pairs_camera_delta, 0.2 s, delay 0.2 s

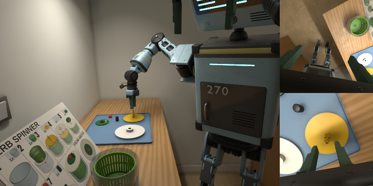R -46 90 1227, 5 97 25, 31 -26 92, 40. L 142 -155 418, 4 97 25, -75 -13 65, 110. Base. Camera 493, -5 -97 -25

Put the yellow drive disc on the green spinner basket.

R: position x=+0 y=+28 z=+10 rotation rx=-0.2 ry=-4.5 rz=-1.1 | L: position x=+0 y=+0 z=+0 | base forward=+0 left=+0 turn_left=+0.0
